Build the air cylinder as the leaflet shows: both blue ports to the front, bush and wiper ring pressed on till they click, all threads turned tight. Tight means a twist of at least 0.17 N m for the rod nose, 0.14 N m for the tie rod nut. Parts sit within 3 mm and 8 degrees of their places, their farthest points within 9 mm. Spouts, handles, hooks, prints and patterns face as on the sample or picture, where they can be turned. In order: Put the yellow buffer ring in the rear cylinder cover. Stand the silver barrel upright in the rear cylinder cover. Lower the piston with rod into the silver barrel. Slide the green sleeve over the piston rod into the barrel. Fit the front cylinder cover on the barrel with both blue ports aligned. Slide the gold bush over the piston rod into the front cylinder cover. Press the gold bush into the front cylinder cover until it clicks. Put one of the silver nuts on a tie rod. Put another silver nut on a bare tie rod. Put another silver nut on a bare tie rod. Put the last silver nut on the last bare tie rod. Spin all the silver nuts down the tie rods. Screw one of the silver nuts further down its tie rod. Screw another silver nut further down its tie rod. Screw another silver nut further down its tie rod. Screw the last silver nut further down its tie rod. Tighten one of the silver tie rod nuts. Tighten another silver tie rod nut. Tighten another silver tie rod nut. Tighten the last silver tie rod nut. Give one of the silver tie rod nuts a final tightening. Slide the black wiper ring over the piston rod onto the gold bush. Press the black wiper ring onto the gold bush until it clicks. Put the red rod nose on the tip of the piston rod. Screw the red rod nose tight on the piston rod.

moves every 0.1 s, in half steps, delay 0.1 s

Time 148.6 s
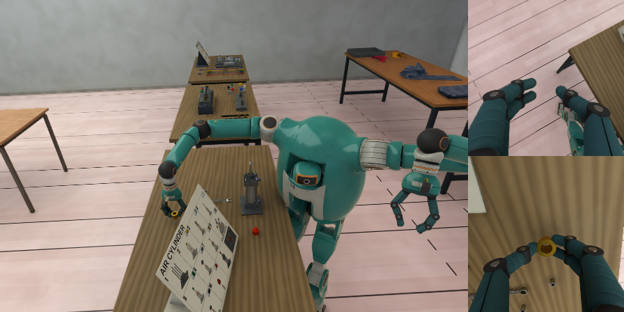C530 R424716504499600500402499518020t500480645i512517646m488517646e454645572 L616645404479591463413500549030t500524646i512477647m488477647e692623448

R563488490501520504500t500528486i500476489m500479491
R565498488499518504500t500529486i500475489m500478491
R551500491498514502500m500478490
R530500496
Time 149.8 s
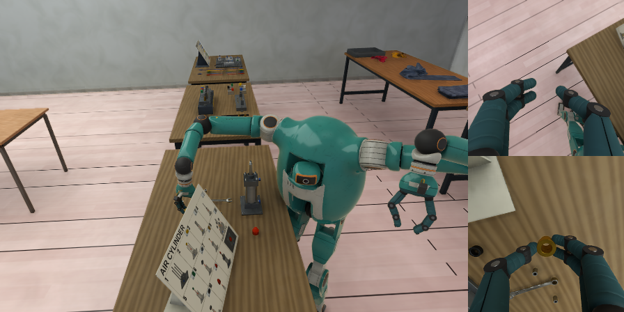C530 R438713506496600500407497536020t500480645i512517647m488517646e456643579 L612645404478591464414500551030t500524646i512477647m488477647e689623445

R501500502 B491494441
B489493434
B489493429
Rt500523490i500479492m500482493 B489494428
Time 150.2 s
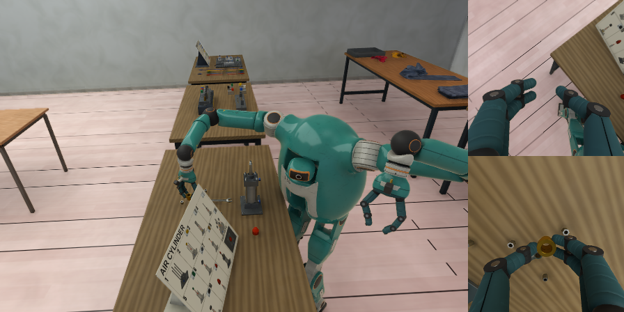C530 R436713536496600501414497552020t500480645i512517647m488517646e466643605 L590645406472591468424500565030t500524646i512477647m488477647e673623433

Rt500526488i500477490m500480492 B489494431
Rt500529485i500475488m500478490 B490494436
B492495443
B493496453
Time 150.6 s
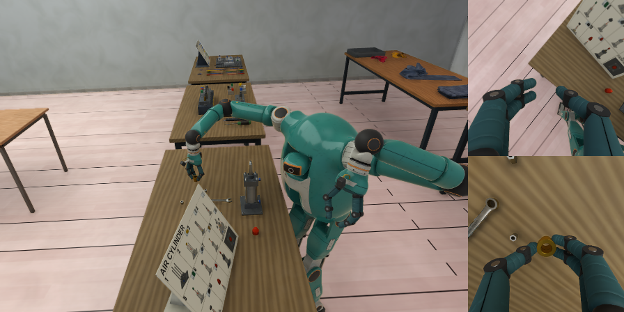C530 R441713573497600501427497568020t500480645i512517647m488516646e485643634 L564645413466591475440500580030t500524646i512477647m488477647e651623423

B495497466
B497498481
Rt500524489i500478490m500481492
Rt500520492i500482493m500485494
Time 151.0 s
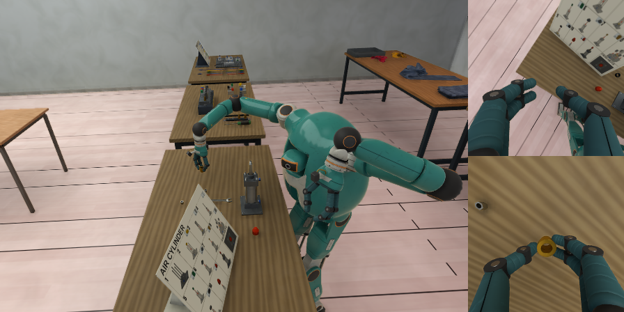C530 R447713592497600501435497576019t500480644i512517647m488517646e496643647 L551645419464591478449500586030t500524646i512477647m488477647e639623419

hold
hold
hold
R512490492
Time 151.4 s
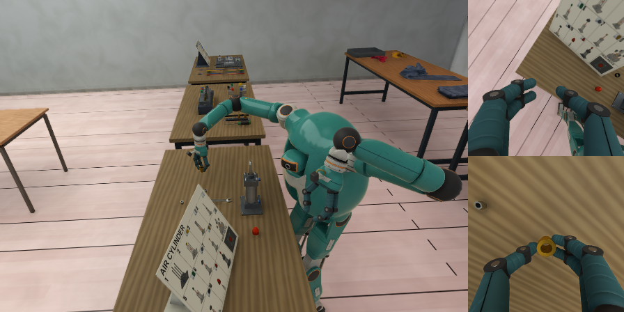C530 R447713591497600502435497576020t500480645i512517647m488517646e496643647 L551645419464591478449500586030t500524646i512477647m488477647e639623419

R522478480
R539462465498500504500
R553450454498502510500
R563444451495502518500
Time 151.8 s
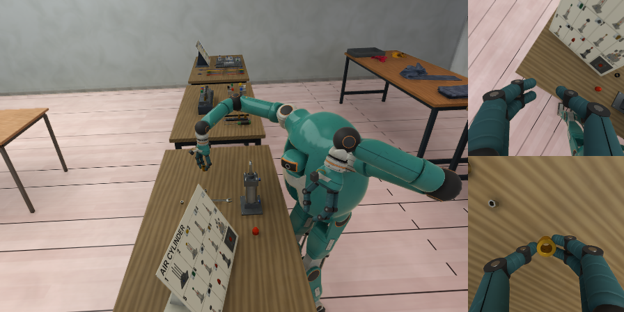C530 R451708587495600501435496576020t500480645i512517647m488517646e497641648 L551645419464591478449500586030t500524646i512477647m488477647e639623419

R569440445492502526500t500523489i500480491m500483493
R571438444489502529500t500526488i500477490m500480492
R569438445487502528500t500529485i500475488m500478490
R569438445488500522500
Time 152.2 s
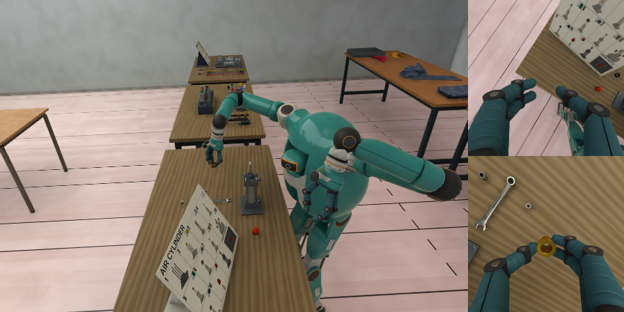C530 R467693574474597495438488578020t500480645i512517647m488516646e499634650 L551645419464591478449500586030t500524646i512477647m488477647e639623419

R568438444487500515500
R567438442488500505500t500528486e478474464
R565438444492500497500e473472449
R564438442498502489500e465472432
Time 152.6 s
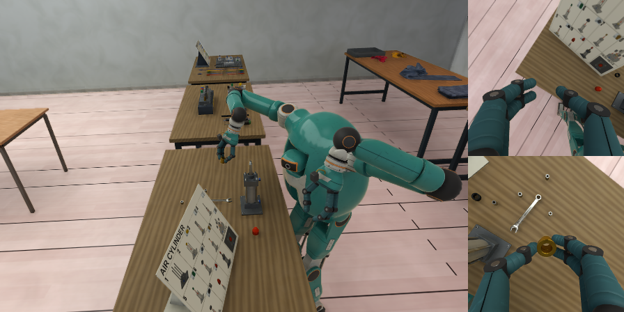C530 R482680562466593487439489579019t500480644i512517647m488517646e495629642 L551645419464591478449500586030t500524646i512477647m488477647e639623419

R564438442502502482500e466468420
R562440441508500474500
R562438441513502472500
R564440439518502473500
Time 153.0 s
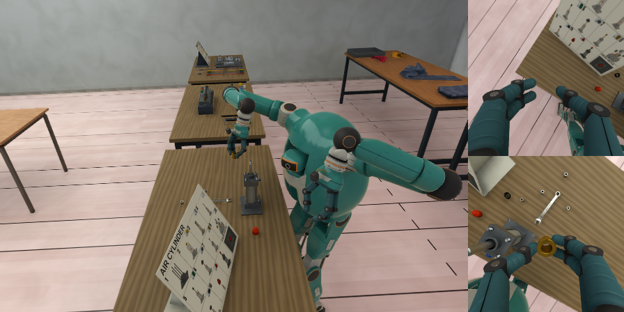C530 R495668550477597489439495579019t500480644i512517647m488517646e489624628 L551645419464591478449500586030t500524646i512477647m488477647e639623419

R564442439518502475500e497438395
R562454444512504484500e508438414
R558466450506502492500e509458427
R543488464
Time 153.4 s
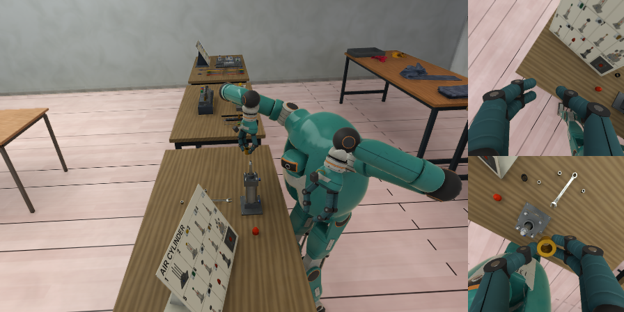C530 R510656538495600501440496580019t500480644i512517647m488517646e487612606 L551645419464591478449500586030t500524646i512477647m488477647e639623419

R524508479
R509512492
R501504499
R500500500
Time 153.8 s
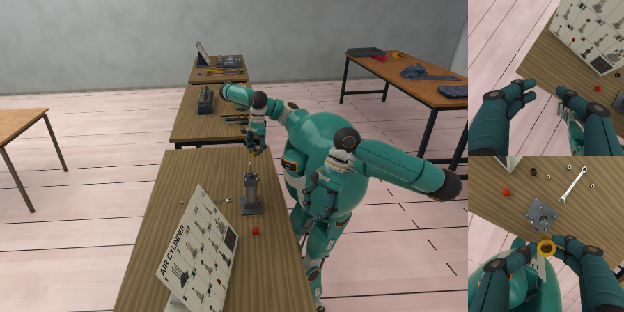C530 R516655532496600503440496580019t500480644i512517647m488517646e488610598 L551645419464591478449500586030t500524646i512477647m488477647e639623419

hold
R497500497
R485500489499502501500
R474502480500502503500
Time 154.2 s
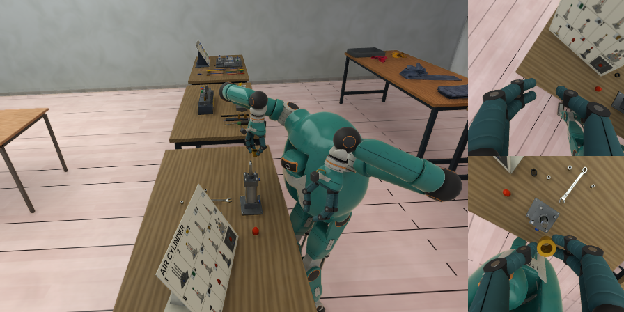C530 R516655532496600502440496580019t500480644i512517647m488517646e488610598 L552645419464591478449500586030t500524646i512477647m488477647e639623419

R476514479500500503500
R484526485t500523490i500479491m500482493
R492532494t500519492i500481492m500485494
R497530500
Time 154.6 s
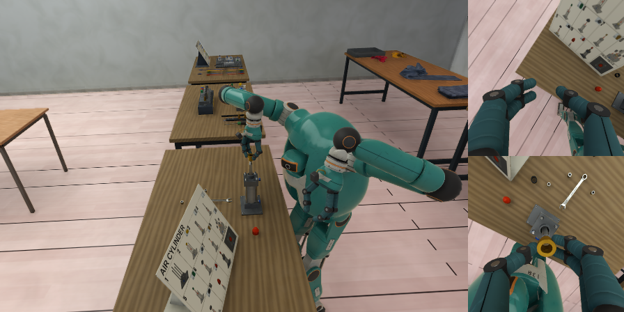C530 R511660528495600502440495580020t500480644i512517647m488517646e487614595 L551645419464591478449500586030t500524646i512477647m488477647e639623419

R500526500t500520492
R500522500
R500512500
R501504499
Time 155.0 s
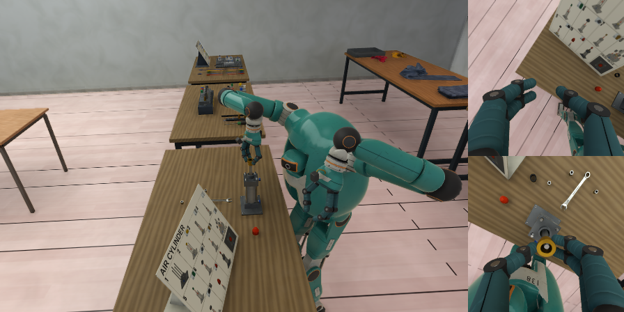C530 R511665528494600502440495580020t500480645i512517647m488517646e486616595 L551645419464591478449500586030t500524646i512477647m488477647e639623419

hold
hold
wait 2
R500514500
R500528500
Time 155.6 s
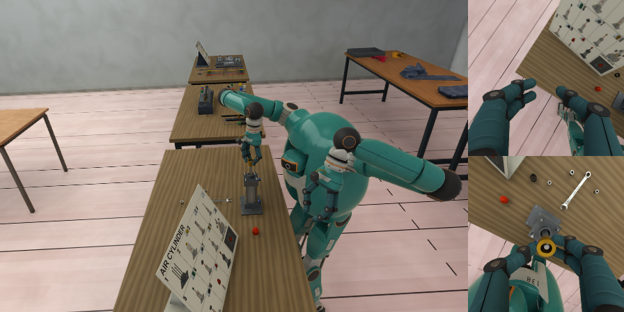C530 R511665528494600502440495580020t500480645i512517647m488517646e486616595 L551645419464591478449500586030t500524646i512477647m488477647e639623419

R500540500
R500546500
R501540499
R500530500
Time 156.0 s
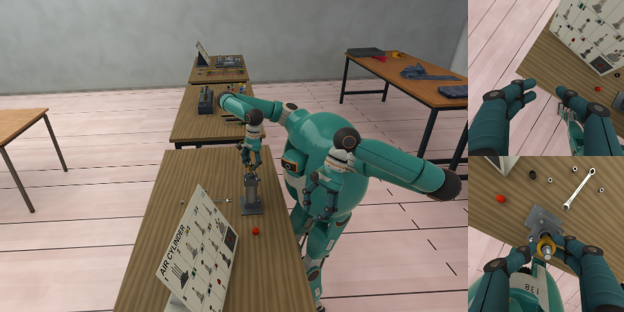C530 R511674528494600502440495580020t500480645i512517647m488517646e484622595 L551645419464591478449500586030t500524646i512477647m488477647e639623419

R500522500e500506503
R501520501e500504503
Rt500522491i500480492m500484494
R501510499t500524489i500478490m500481492
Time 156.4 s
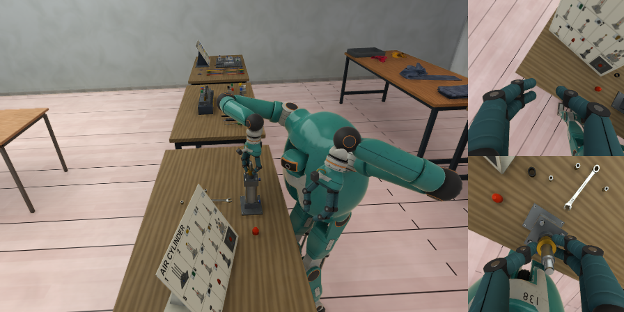C530 R511678528494600502440495580020t500480645i512517647m488517646e484622595 L552645419463590478449500586030t500524646i512477647m488477647e639623419

R500502497m500482493
Rt500521491i500480492m500484494
Rt500527487i500476489m500479491
R500502497t500531484i500472487m500476489
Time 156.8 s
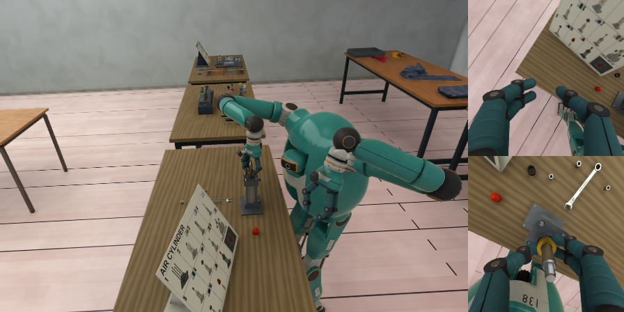C530 R511679528494600502440495580020t500480645i512517647m488517646e484623595 L551645419464591478449500586030t500524646i512477647m488477647e639623419

R500508497
R500510500i500472486
R501510499
R500512497
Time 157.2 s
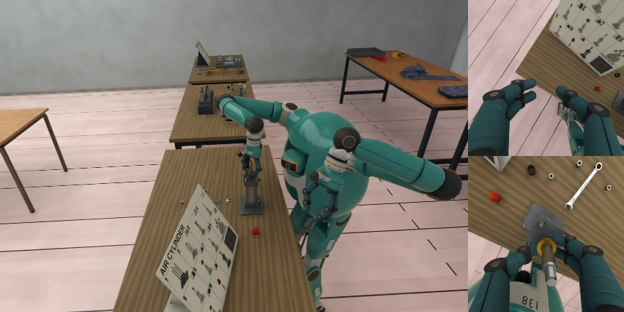C530 R511680528494600502440495580019t500480645i512517647m488516646e484624595 L551645419464591478449500586030t500524646i512477647m488477647e639623419

R500514497
R500518497
R500520497
R500524497t500531483i500473487
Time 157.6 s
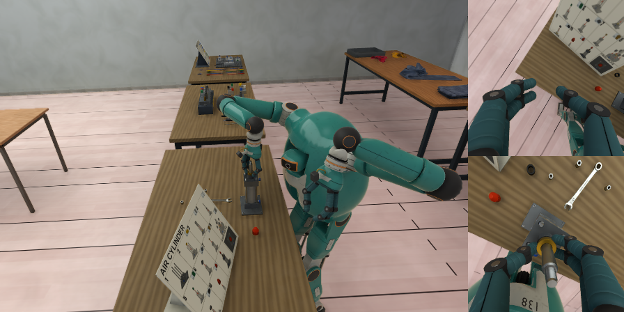C530 R511681528494600502440494580019t500481644i512517646m488516645e484624595 L552645419464591478449500586030t500524646i512477647m488477647e639623419

R500528497
R500530497499500499500
R499534499
R497536500
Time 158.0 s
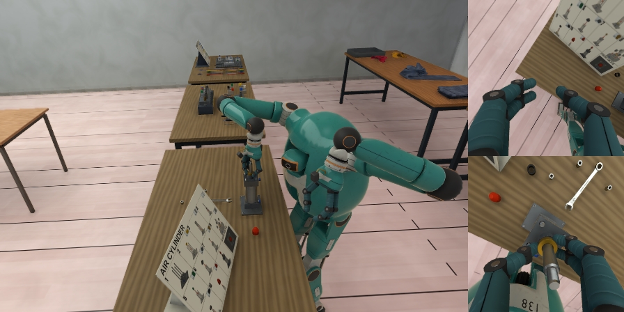C530 R511681528493600502440495580019t500482643i512518646m488518645e484624595 L552645419464591478449500586030t500524646i512477647m488477647e639623419

R497500500500500500500 L496502498
Rt500528485
R499504499499500499500
R499504499 L503496500
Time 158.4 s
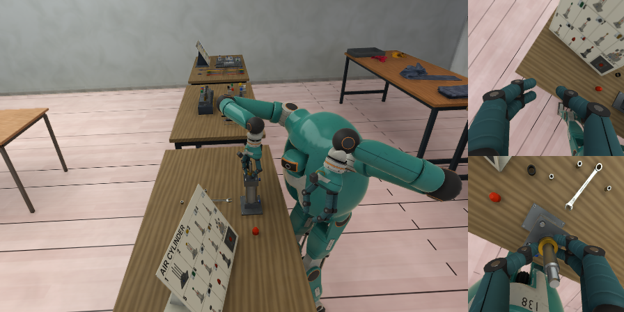C530 R511681528493600502440494580019t500483643i512519647m488517645e483624594 L551646419464591478449500586030t500524646i512477647m488477647e639623419

hold
hold
R499502499t500521491i500479492m500482493
R499500499t500506498i500494499m500494499
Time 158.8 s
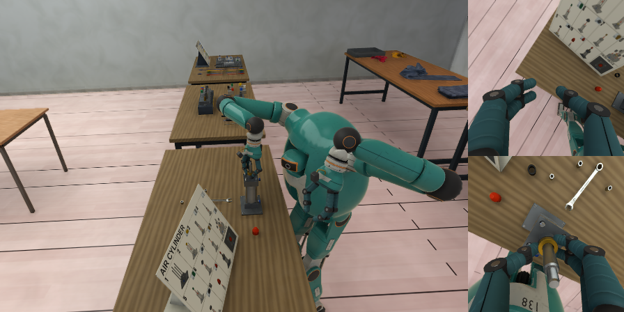C530 R511681528494600502440495580019t500482643i512519647m488517645e483624595 L552645419464591478449500586030t500524646i512477647m488477647e639623419

R499500499t500499500i500501500m500501500
Rt500498500i500502500m500502500
Rt500498500i500503500m500503500
R500498500m500502500
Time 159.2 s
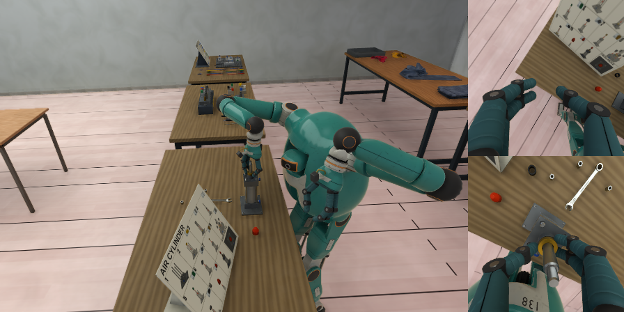C530 R511681528494600502440495580024t500480644i512521647m488520646e483624595 L551645419464591478449500586030t500524646i512477647m488477647e639623419

R500482500
R500470500i500501499
R500478500
R499492501t500499500i500502499m500502500
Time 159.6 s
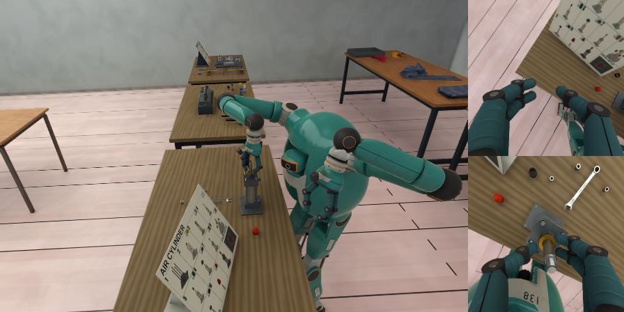C530 R511676528494600501440495580026t500479644i512523647m488521646e484622595 L551645419464591478449500586030t500524646i512477647m488477647e639623419

Rt500497501i500502500m500503500
Rt500496501
Rt500501502i500496501m500497501
R501502499t500509501i500488500m500490501
R500504500t500508501i500492500m500493501
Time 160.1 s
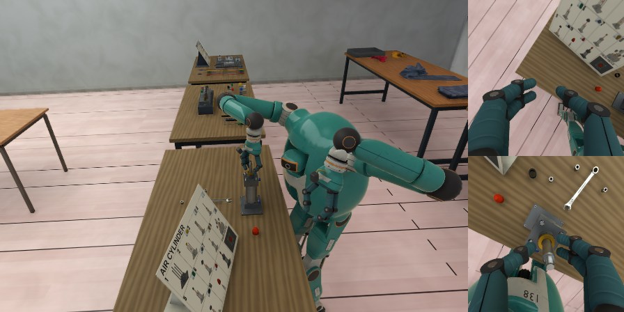C530 R511676528494600501440495580031t500476645i512524647m488523646e484622595 L551645419464591478449500586030t500524646i512477647m488477647e639623419

R500504500t500509497i500492498m500493498
Rt500503500i500497500m500496500
R500506500t500509497i500493498m500492498
R500510500t500518492i500486494m500486494
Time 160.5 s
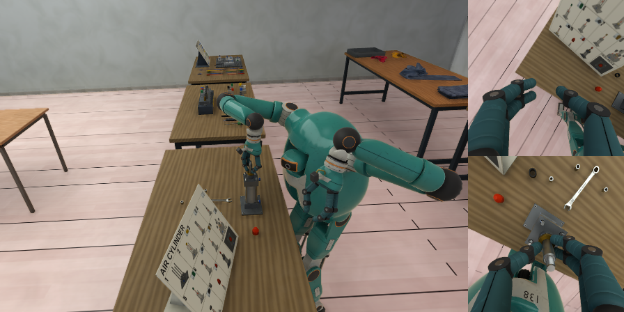C530 R511676528494600501440495580011t500486645i512514646m488514646e484622595 L551645419464591478449500586030t500524646i512477647m488477647e639623419

R500514500t500523487i500482491m500481491
R500518500t500517492i500488495m500487495
R499520501t500510496i500493498m500493498
R500522503i500493498m500492498
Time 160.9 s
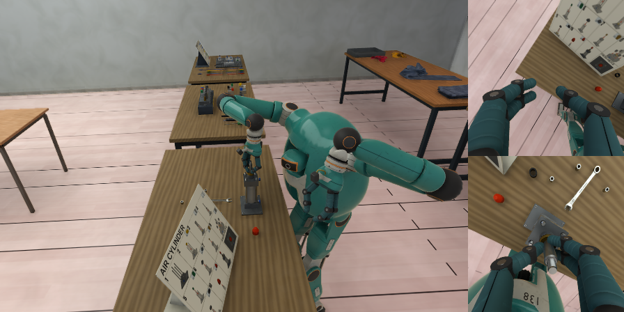C530 R511677527494600501440495580004t500490643i512510644m488511644e484622595 L552645419464591478449500586030t500524646i512477647m488477647e639623419

R500528503t500511495i500492497
R498532504
R498536504t500512495m500491498
R497500500500500500500t500515493i500489496m500489497 L497500500
R499500501501500499500t500516493i500488496m500488497
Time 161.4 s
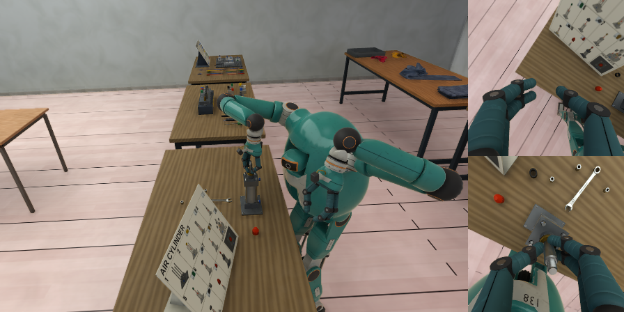C530 R511677527494600501440496580004t500490643i512510644m488511643e484623595 L552646419464591478449500586030t500524646i512477647m488477647e639623419

hold
hold
hold
hold
